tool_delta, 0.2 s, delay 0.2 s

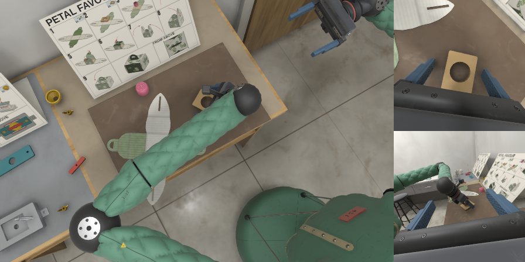R 297 731 450, -88 7 -47, -47 -5 88, 110. L 36 952 333, -48 84 26, 48 0 88, 100. Camera 1781, 0 97 24, 100 0 0

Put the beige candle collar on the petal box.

R500500501500500500500 L499499501500500500500
